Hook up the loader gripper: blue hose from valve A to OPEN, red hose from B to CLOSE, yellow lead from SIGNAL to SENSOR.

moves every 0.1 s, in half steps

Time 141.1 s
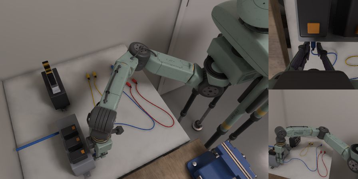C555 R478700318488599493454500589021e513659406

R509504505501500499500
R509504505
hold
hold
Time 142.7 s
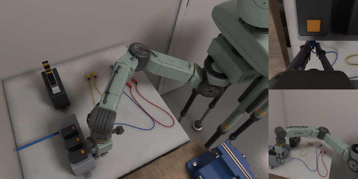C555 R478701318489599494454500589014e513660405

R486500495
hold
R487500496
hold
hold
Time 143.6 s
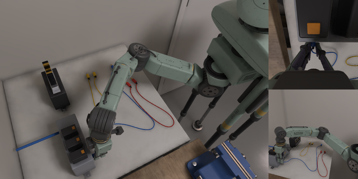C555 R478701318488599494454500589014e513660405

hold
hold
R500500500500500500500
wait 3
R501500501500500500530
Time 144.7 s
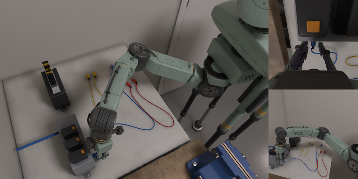C555 R478701318488599493454500589038e513660406

hold
hold
hold
R503490503
R513468510500502500500
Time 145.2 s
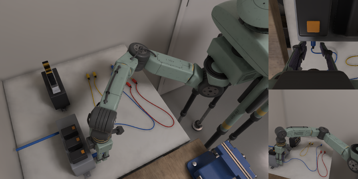C555 R478701318488599493454500589044e513660406

R521450531499508504500
R525448570492520512500e525470581
R521458606488532516500e539476622
R518476624486542515500e549490634
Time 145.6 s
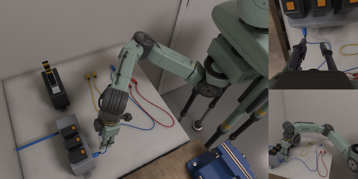C555 R483691331480597491466502594044e518654421

R514490628486548512500e557500631
R511498628487550507500e560506614
R506498627490550502500e562508600
R505500629491552497500e566510593
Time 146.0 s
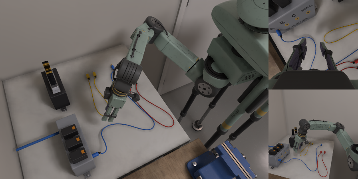C555 R485689359469595491502510599044e531655447

R506500627491552497500e570508583
R506500627494554497500e574508579
R506500627494554497500e573508566
R505502629493554496500e575510560
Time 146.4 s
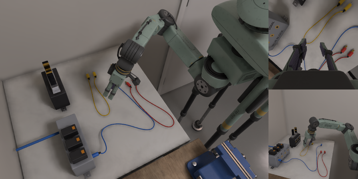C555 R487689386468595497539516590044e547657464

R504502627494552495500e574510553
R504502627494552495500e569510543
R504502627496550493500e565508536
R505502626498546490500e560502529
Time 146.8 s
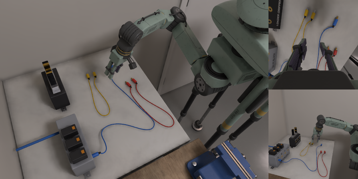C555 R488689413472596504571518568044e562660474

R505506620498542487500e553492520
R503510602500534486500e547472509
R502518576500526489500e534476505
R501528542501516493500e517496505
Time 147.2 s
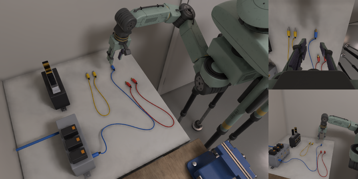C555 R489691435482598508587512547044e572657477

R501534520e506510505
R499530507
R499520501
R501514499
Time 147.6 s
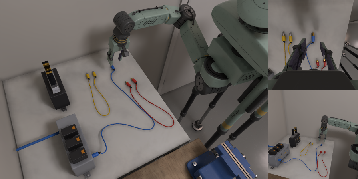C555 R489697438484598509589510545044e573659478

R501510499
R500504500
hold
hold
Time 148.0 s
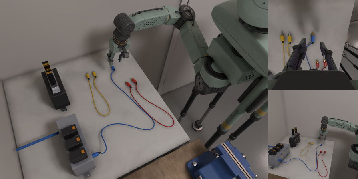C555 R489699438484598509589510545044e573660479

R490516499498500493497
R483534498498500484500
R480550498500498483500
R483556498500498486500e469518492
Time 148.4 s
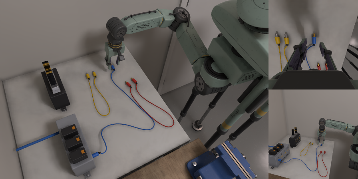C555 R486707437494599508589502546041e567662477

R490548499498500493500e482516496
R496536499
R500522500500500500500
R503512500
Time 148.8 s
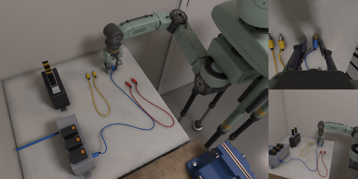C555 R485713437496600508589500545041e565665477

R500506500
hold
hold
R500504500500500500460
hold
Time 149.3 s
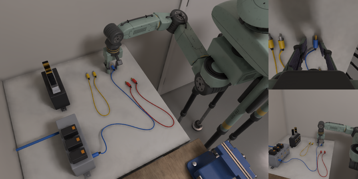C555 R485713437495600507589501545039e565666477

hold
hold
hold
hold
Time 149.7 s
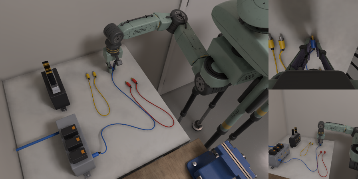C555 R485714437495600507589501545015e565666477

hold
hold
R503492500
R503474500
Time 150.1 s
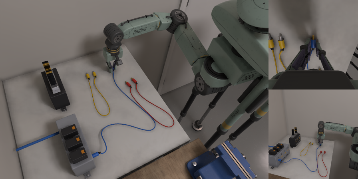C555 R485713437496600508589501545014e565666477

R494444497503492506500
R483416492505480515500e507464493
R471408487506466525500e511464494
R464426483509454528500e508478497
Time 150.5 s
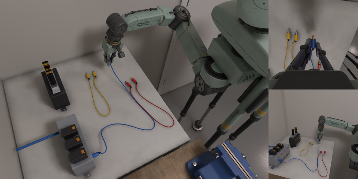C555 R481696435481598509579509561014e566659476

R456448480513446524500
R451468479517442516500
R447480477519438509500
R448490479520438505500e470498485
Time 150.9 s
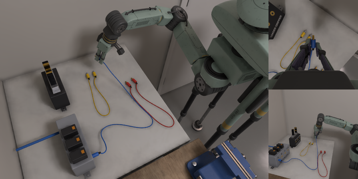C555 R470689431467594509544506590014e562659474

R448496479520438502500
R448500479518440498500
R448504479517440494500
R447510477517438491500e451504470
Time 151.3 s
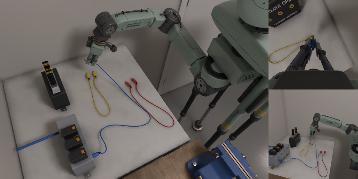C555 R459690426467594506500493600014e553659469

R444516478511438486500e442506462
R444524480502444477500e431512451
R444532480496452472500e426518441
R446534479495466476500e423516433
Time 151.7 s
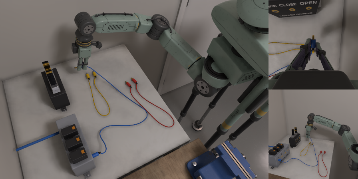C555 R447695422483598496461497592014e539662459

R450528477498478482500e436510434
R457522479500490489500e450504442
R468512484501498496500
R476506488
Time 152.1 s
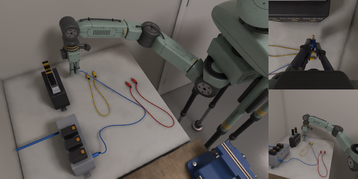C555 R439699418491599495455501589014e528663447

R481500491
R487500493
R490500496
R493500499
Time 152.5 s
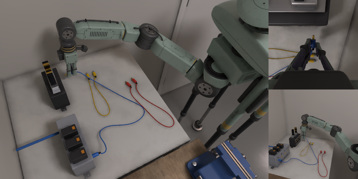C555 R436699417491599495455500589014e525663443

hold
hold
hold
R497500497
R494500495
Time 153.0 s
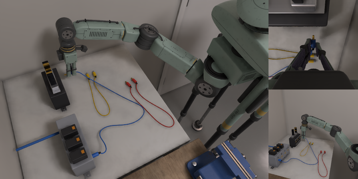C555 R435699416491599495455500589014e525663442

R491502492
R490502493
R491502495
R491500495501498501500
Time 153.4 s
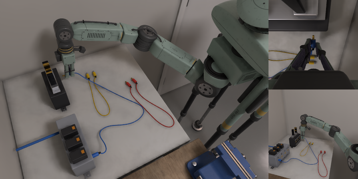C555 R434700415491599495455500589014e523663440

R490500493
R490502493
R490504496
R490504496
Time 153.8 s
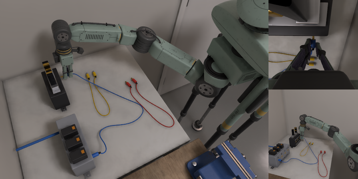C555 R431700414491599496454500589014e522664437

R491504495
R491504495
R490502493
R490498493
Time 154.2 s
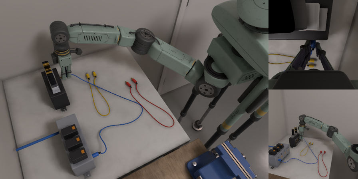C555 R430701413491599496454500589014e520664435

R487498493500500500500
R487498493
R486498492
R484500491
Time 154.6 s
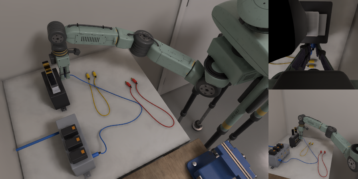C555 R428701412492600496454500589014e519664431

R486500492
hold
R486500492
hold
hold
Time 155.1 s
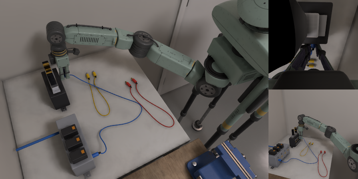C555 R428701412493600497454500589014e518664429

R491500495
R499500499
R500500497
R500500497
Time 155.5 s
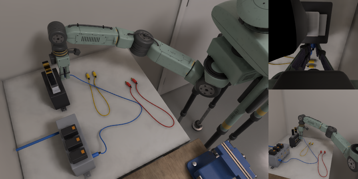C555 R428701412491600496454500589014e519664432

hold
hold
R500498497500500500514
R500498497500500500507
hold
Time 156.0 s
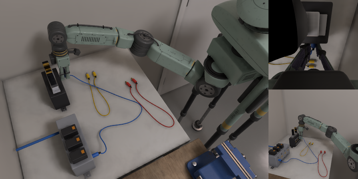C555 R428701412491600496454499589017e519664432

hold
R500500500
R506500503
R507500504
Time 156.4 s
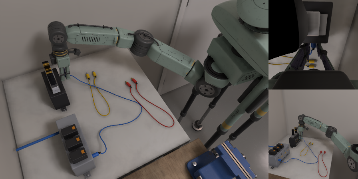C555 R429701412491600496454500589021e519664433

hold
R501500501
R501500501
hold
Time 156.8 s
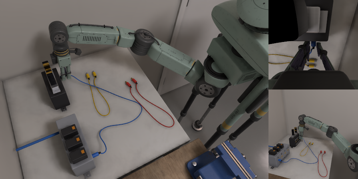C555 R429701413491600496454500589021e520664434

R500500500500500500479
R500500500
hold
hold
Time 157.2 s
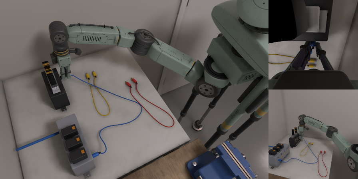C555 R429701413491600496454500589014e520664434

hold
hold
hold
R497500497
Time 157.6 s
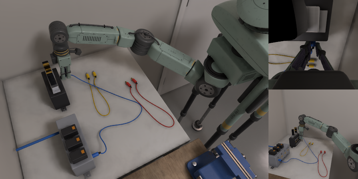C555 R429701413491600496454500589014e520664434

R494500497
R493500496
R491500495
R489500495
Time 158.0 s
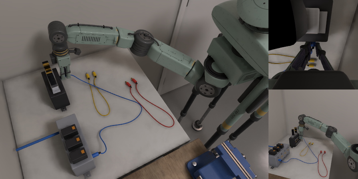C555 R429700412492600496454500589014e519664432

R489500495
R491500495
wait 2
R496500496
R500500500
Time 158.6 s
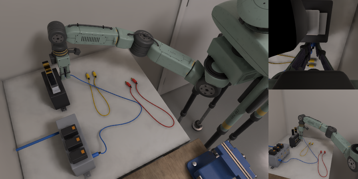C555 R429700412492600496454500589014e519664432

R503500500
R503500500
R503500500
hold
hold
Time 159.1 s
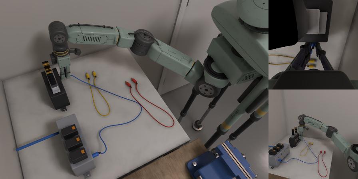C555 R429701412491599496454499589014e520664433

R500500500500500500500
hold
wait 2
R500500500500500500530
hold
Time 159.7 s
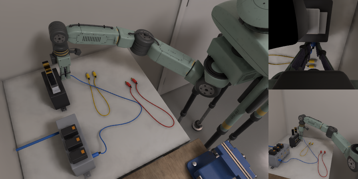C555 R429701412491599496454499589019e520664433

hold
hold
hold
hold
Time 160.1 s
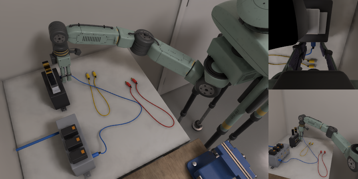C555 R429701412491599496454499589044e520664433

R504492501
R513472507499500501500
R527456509497504509500
R547456509500514517500
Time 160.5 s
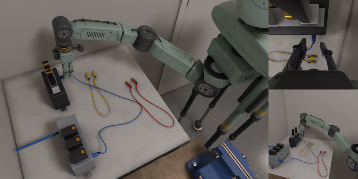C555 R433694414486599496456498590044e522662438

R561464505502522521500
R576472501499532524500e579488597
R596484497496544524500e589490595
R610494497492554520500e586496581
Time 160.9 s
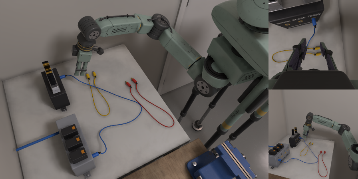C555 R451689414468595502483492598044e539660458

R617498495486560512500e583496567
R613500497480560503500e569496549
R610500497477560498500e562496539
R612500495477562495500e558494532
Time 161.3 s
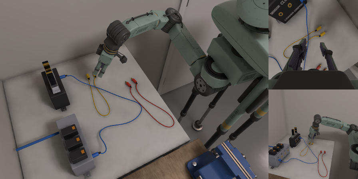C555 R475689413465594505528506596044e555660470

R612502495480562492500e556492528
R612502495480558489500e553492523
R612504495483556486500e553488520
R602506497487552482500e547482514
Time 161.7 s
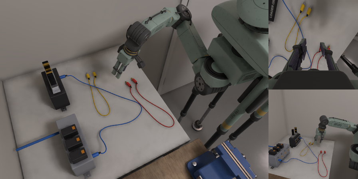C555 R499689412473596506565514575044e567658476

R586512496491542480500
R559522498494528483500
R531532499
R511532500498504496500
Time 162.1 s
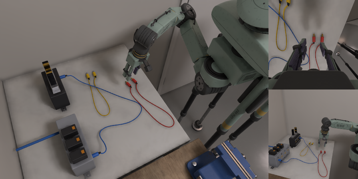C555 R509695412482598506577510562044e573657477

R503528497
R499520499
R500514500
R500508500
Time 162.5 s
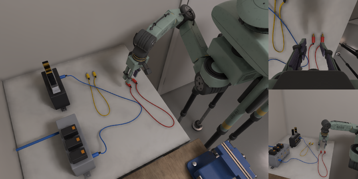C555 R509699411483598506578510562044e573659478

hold
hold
hold
R498518496500500492490
R495536490501500484500
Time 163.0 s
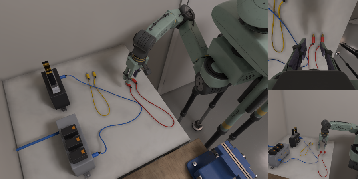C555 R509700411485599506578508562043e571660478

R494550489502500483500
R495554490502498486500e471510492
R498550493e484510496
R500536497
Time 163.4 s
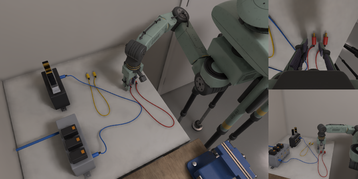C555 R508711409495600507578499563034e565662476

R500522500
R500512500
hold
hold
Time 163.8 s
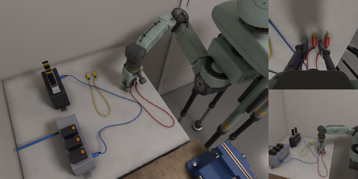C555 R508713409495600506578500563034e565663477

R501506501501500499466
hold
hold
hold
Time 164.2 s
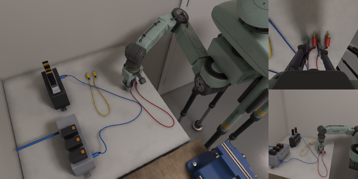C555 R508714409495600506578500563020e565663477

R503506503501500499500
R501504501
hold
hold
